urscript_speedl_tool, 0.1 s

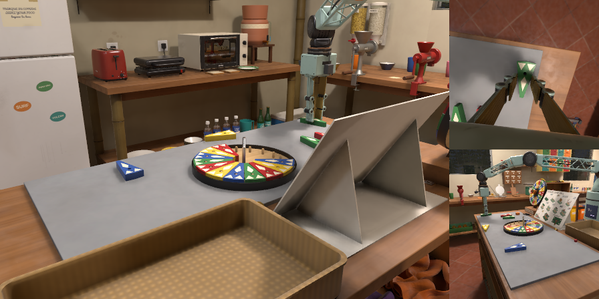R 362 379 1457, 0 100 0, 80 0 60, 40. Base. Camera 431, 0 34 94, 100 1 0

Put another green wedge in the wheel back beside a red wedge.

speedl(in_tool([0.000, 0.000, -0.041, 0.00, 0.00, 0.00]), a=5)
rq_move(214)
set_base([0.000, 0.000, 0.00])
